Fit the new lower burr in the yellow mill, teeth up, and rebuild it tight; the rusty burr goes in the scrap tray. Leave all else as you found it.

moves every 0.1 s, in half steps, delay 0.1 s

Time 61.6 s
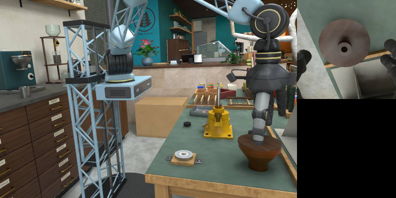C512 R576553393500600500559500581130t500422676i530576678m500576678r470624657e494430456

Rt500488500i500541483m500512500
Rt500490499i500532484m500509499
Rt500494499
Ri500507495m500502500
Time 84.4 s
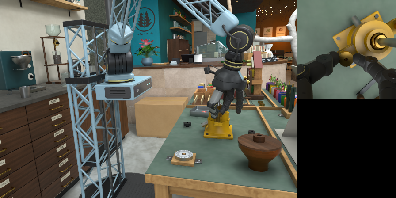C512 R562557449484595526578496563021t500476675i530596676m500521677r470594676e490419466

R502502500500512500500t500499500m500501500
R500502500500528500500
R498502500502552500500t500500499m500501500
R496500499500578500500m500501500
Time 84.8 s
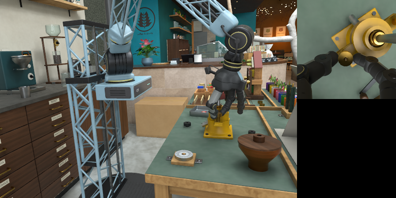C512 R562557449488595528587496550025t500473675i530599674m500522678r470596676e489417467

R496500499500594498500t500498500m500503500
R494500499500600498500t500498500
R494500499500600498500
R496498501500598500500i500507496m500503500r500508496
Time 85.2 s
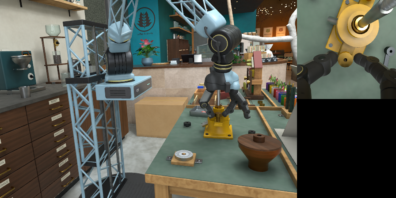C512 R562558449509595529598496483029t500472675i530599674m500524678r470596676e484410474

R497498505500598500500i500516490r500517490
R495500505500600498500i500516490r500520487
R494498503500600498500i500515489r500516489
R497496505500598500500i500511491r500512491
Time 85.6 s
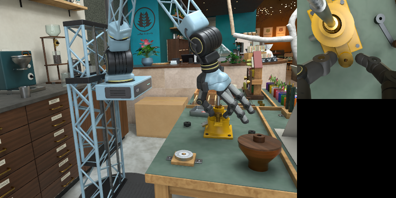C512 R561558449527595516561496421032t500471675i530614666m500527678r470613666e483403485

R499496506500576500500t500499501i500509493r500508494
R501498506500538500500i500505496r500506495
hold
Rt500497501
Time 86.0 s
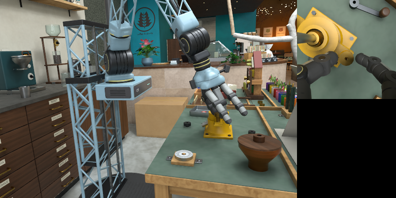C512 R561557450531595503521496402031t500472675i530624657m500527678r470622659e485399493

Rt500497501
R502504500498496500500t500502501i500501499m500497501
R502506500t500504501m500496501
R502506500498496500500m500495500
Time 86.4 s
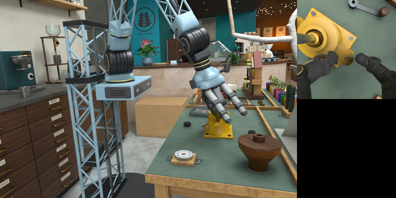C512 R561557450531595503521496402031t500472675i530624657m500527678r470624657e485399493

R502506500500494500500t500499500m500494499
R502506500500492500500t500502499i500500501m500495498
R502506500500488500500t500509497i500496504m500484494r500496504
R502506500498466500500t500517494i500493506m500475490r500493506
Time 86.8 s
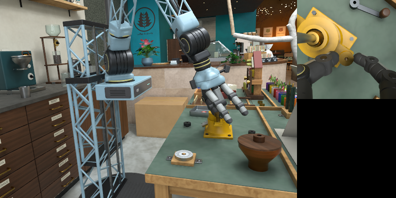C512 R561557450531595504524496403024t500475675i530625657m500522678r470624657e485400492

R502504498498428500500t500519493i500493506m500472488r500493506e482524446
R503504495500400500500i500492506r500492506
R503504495500390500500i500492506r500492506
R505504495500390500500i500492506r500492506
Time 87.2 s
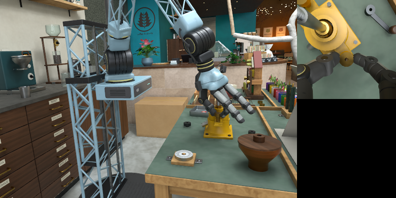C512 R561557450527595516563495422021t500477675i530617663m500521677r470617663e482403483

R508502497500390502500i500492505r500492505
R508502499500390502500i500492505r500492505
R508504499500390500500i500492505r500492505
R506502501502390500500i500492505m500474489r500492505e524542458
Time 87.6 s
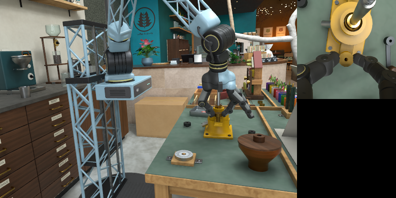C512 R562557449504595530600496499020t500476675i530606671m500520677r470606671e486414470

R506502501500390502500
R506502501500412502500
R504502501500454500500
hold
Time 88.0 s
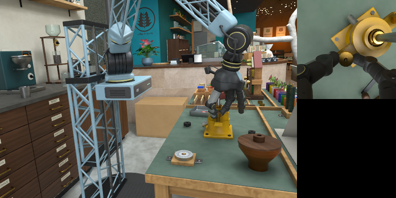C512 R562557449484595527579496562020t500476675i530600675m500520677r470599675e490419466

R502502500
hold
Rt500509497m500487495
R502502500500502500500t500501500m500499500
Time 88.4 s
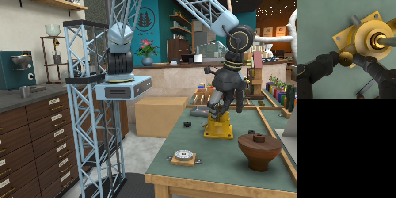C512 R562557449484595527578495563021t500476675i530599675m500520677r470599675e490419466

R502502500500512500500t500499500m500501500
R500502500500528500500
R498502498500552500500t500500499m500501500
R496500499500578500500m500501500
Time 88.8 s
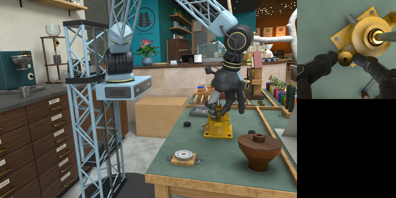C512 R562558449490595529590496544026t500473676i530599675m500522677r470599675e489417467

R496500499500594500500t500498500m500503500
R494500499500598498500t500498500e467470527
R494500501500598498500
R494498501500600498500
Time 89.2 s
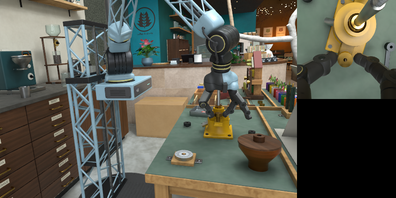C512 R562558449512595529597496475030t500471675i530599675m500524677r470599675e484411473

R494498503500600500500i500512492m500502500r500512492
R495498505500598500500i500515491m500503500r500519488
R497498505500598498500i500516490r500519487
R499496504500600498500i500514490r500514490
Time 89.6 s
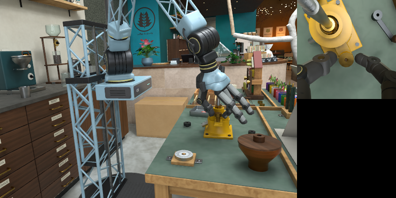C512 R561558450526595516562496421032t500471675i530612668m500526677r470613667e483405482

R499496504500576500500i500507494
R501498506500536500500t500499501i500505496
Rt500498501i500505496r500505496
Rr500504496
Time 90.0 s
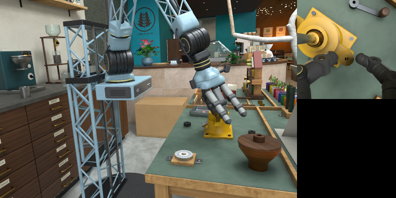C512 R561557450531595503521496402032t500472675i530620661m500527678r470621660e485399492

R502502502498498500500t500498501r500503497
Rt500497501
Rt500497502
R502504502t500502501i500501499m500498501r500501499
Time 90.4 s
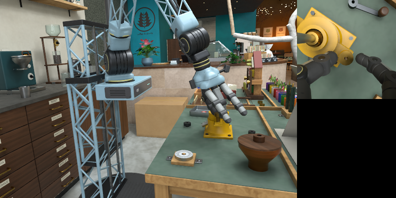C512 R561557450531595502521495402032t500471676i530624658m500527678r470624658e485399493

R502506502500496500500t500504501m500494501
Rt500505500i500501499m500495500
R502506502500494500500t500505500m500494500
R502506500500492500500t500501500m500498499
R504506499500488500500t500506498i500497503m500488496r500497503
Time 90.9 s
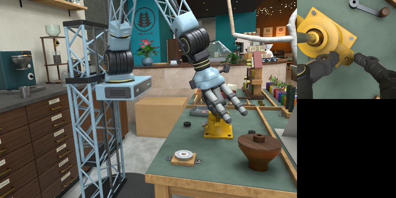C512 R561557450531595503522496403024t500476676i530624657m500523678r470625657e485399492

R504506497498466500500t500513495i500493506m500477490r500493506
R504504497498428500500t500518493i500493506m500471487r500493506
R505502495500400500500i500492506r500492506
R505502495500392502500i500492506r500492506
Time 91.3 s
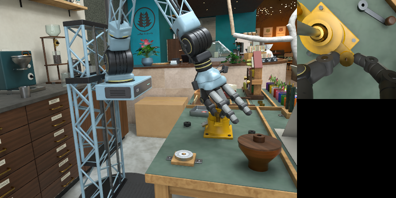C512 R561557450529595510547495412021t500477675i530619662m500521677r470619662e483402487

R506502497500390500500i500492506r500492506
R508502499500390500500i500492505r500492505e507546436
R508502499502390500500i500492505r500492505
R508502501500390500500i500493504r500492505
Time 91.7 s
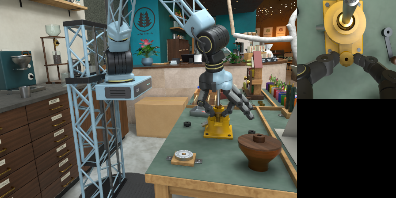C512 R561557449513595528596495471020t500477675i530610669m500521677r470610668e483410474

R508502501500390500500i500493504r500492505
R508502503500390502500i500494503r500493504
R506502503500414502500
R504502501500456500500i500496502m500473489
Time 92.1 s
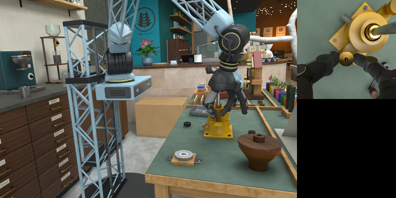C512 R562557449487595528584496554020t500476675i530600674m500520677r470600674e490418466

Ri500496502m500474489r500498501
hold
hold
R502502502500500500500t500509497m500486495
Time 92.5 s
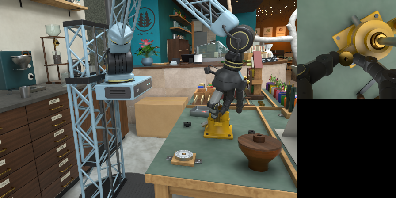C512 R562557449484595527578495563021t500476675i530596676m500520677r470598675e490419466

R502502502500504500500t500501500i500501499m500499500r500501500
R500502500500520500500t500499500m500501500
R500502500500540500500
R498502498500566500500t500500499i500501500m500501500
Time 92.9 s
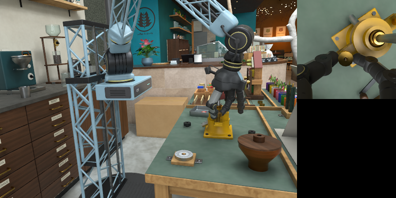C512 R562557449487595528584496554024t500474676i530597675m500521677r470599675e490418466

R496500499500588500500m500501500
R494498501500598498500t500498499m500504500e467470523
R494498501500598498500m500503500
R494500501502598498500
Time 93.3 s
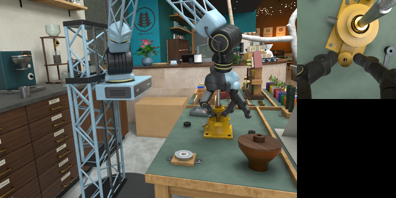C512 R562557449509595529599496484029t500472675i530598675m500524677r470599675e484412472

R494500501500600498500i500503498m500502500r500503498
R494498503500600500500t500500501i500515491r500511493
R495498505500598500500t500500501i500519488m500502501r500513492
R497498505500598500500i500516489r500515490
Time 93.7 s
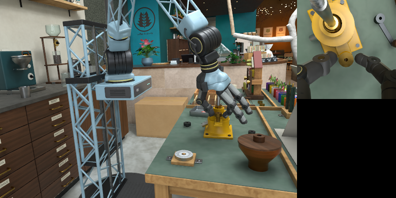C512 R561558450527595516561496421032t500471675i530610668m500526678r470607670e482404483

R497496505498592500500t500499500i500513490r500514490
R499496504498558498500i500509493m500501500r500511491
R503498506500520498500t500498501r500508493
R502502500500502500500t500497501
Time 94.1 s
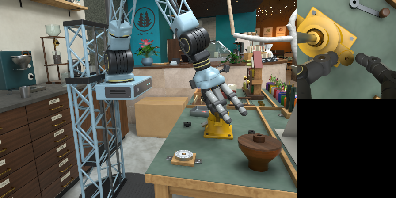C512 R561557450532595502521495402032t500472675i530623658m500527678r470620661e484399492

Rr500505496
hold
Rt500500501i500501499m500498500
R502504502t500503501m500495500
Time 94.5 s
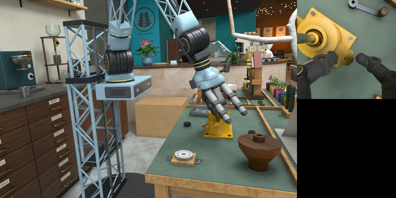C512 R561557450531595502521496402033t500471675i530624658m500528678r470624658e485399492

R502506502500496500500t500504501m500495500
R502506502500494500500t500504500m500495500
R502506500500494500500t500499500m500495500
R502506500498492500500t500503499i500499501m500494498r500499500
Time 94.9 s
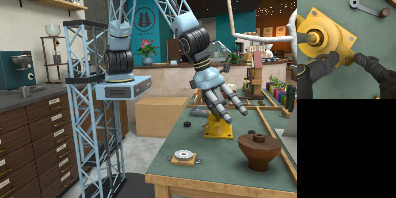C512 R561557450531595503523496403025t500475676i530625657m500524679r470625657e484399492

R502504498498482500500t500510497i500494505m500483494r500496503
R502504498500448500500t500517494i500493506m500474488r500493506
R503504495500412502500t500518493i500492506m500472487r500492506
R503504495500394502500t500518493i500492506m500471487r500492506
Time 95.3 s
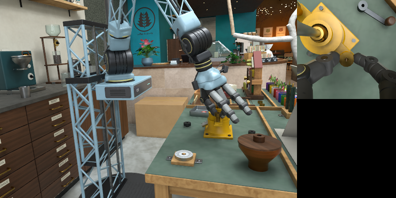C512 R561557450528595514555496417021t500476675i530618662m500521677r470618662e483403485

R505502495500390500500i500492506m500472488r500492506
R505502495500390500500i500492505r500492505
R506502497500392500500i500492505r500492505e510546442
R508502499500392500500i500492505r500492505
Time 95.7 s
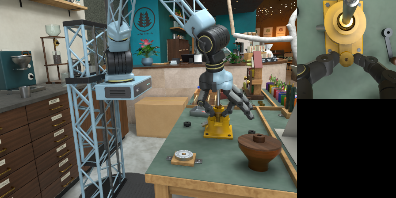C512 R562557449510595529598496481021t500476675i530608669m500521677r470608669e483411473

R508502499502390500500i500492505r500492505
R508502501500390502500i500492505r500492505
R506502501500398500500i500493503m500473488r500492504
R506502501500436500500
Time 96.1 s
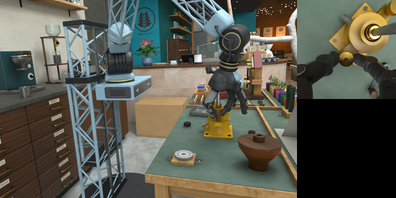C512 R562557449487595528584495554021t500476675i530599675m500521677r470599674e489418466

R504502501500474500500
Ri500498501r500497501
hold
R502502500500500500500t500514495m500479492r500499500
R502502500500502500500t500505499i500501500m500493498r500501500
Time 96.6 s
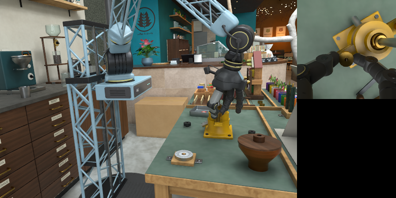C512 R562557449484595527577495563021t500476675i530595676m500521677r470594676e490419465

R502502500500506500500t500499500i500501499m500500501
R502502500500520500500m500501500
R500502500500540500500
R498500500500566500500t500500499m500501499
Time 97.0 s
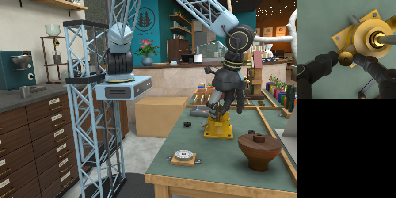C512 R562557449487595528584496554025t500474675i530596675m500522678r470596676e489418466

R496500499500588500500t500498500m500503500
R494500499500598498500t500498499e467470523
R494500501500600498500
R494498501500600498500
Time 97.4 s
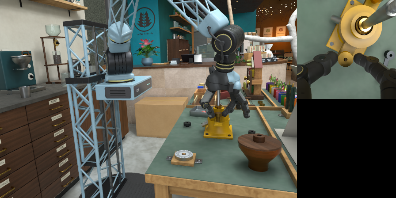C512 R562558449506595530600496493029t500472675i530596675m500524678r470596676e484412472

R494498503500600500500t500500501i500512494m500502500r500513493
R494498503500598500500t500500501i500520489m500503500r500517490
R496500503500598498500t500499501i500517490r500522486
R497498505500598498500i500515489r500516489
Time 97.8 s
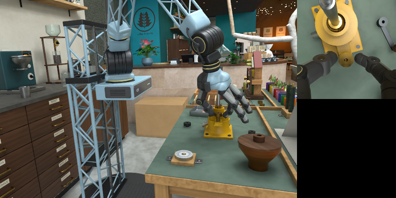C512 R561557449525595518568496427032t500471675i530611668m500526678r470609669e482404483

R497496506500592500500i500511492r500512491
R499496504498558500500r500506495
hold
R502502500500502500500i500501499
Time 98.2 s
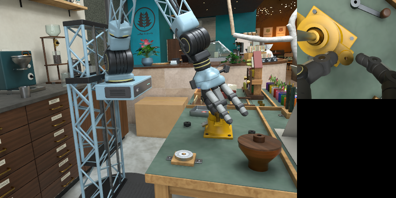C512 R561557450531595503522496403032t500472675i530623659m500527678r470623659e485399492

Rt500498501
Rt500498501
Rt500500501i500501499m500499500r500501499
R502504502t500503500m500496500
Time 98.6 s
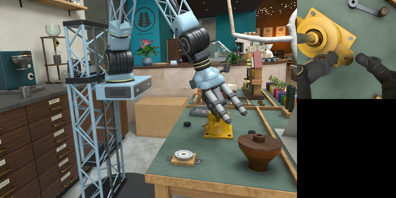C512 R561557450531595503521496402032t500472675i530624658m500527678r470624658e485399492

R502506502500496500500t500504500
R502506502500494500500t500504500m500496500
R502504500498494500500t500499500m500496500
R502504498498492500500t500501500m500496499
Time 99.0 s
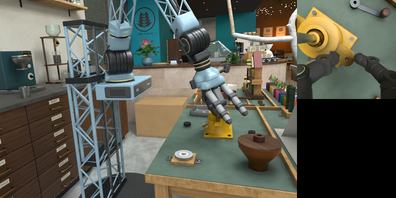C512 R561557450531595503523496403025t500475675i530624657m500524678r470623659e485399492

R502504498500482500500t500508498i500495504m500485495r500498501
R502504498500448500500t500516495i500493506m500476490r500495504
R501504496500412500500t500518493i500492506m500474488r500492507
R503502494500394500500t500518493i500492506m500473488r500493505
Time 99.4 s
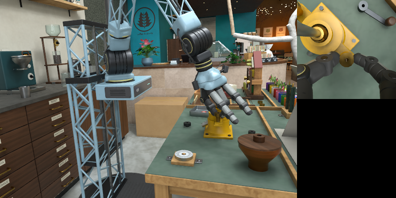C512 R561557450528595514555496417021t500477675i530618662m500521677r470615665e482403485

R505502495500392500500i500492506m500473489r500495504
R505502495500392500500i500492505m500474489r500495503e501546437
R506500497500390500500i500492505r500494504
R508502497500390500500i500492505
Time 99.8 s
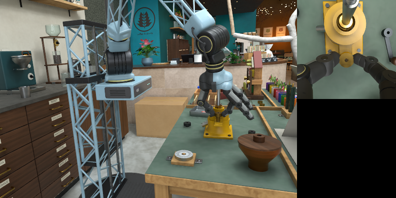C512 R561557450510595529598495481021t500477675i530608669m500521677r470608670e483411472

R508502499500390500500i500492505r500495503
R508500501500390500500i500492505
R508502501500398500500i500491504
R506502501500436502500i500494503r500497501
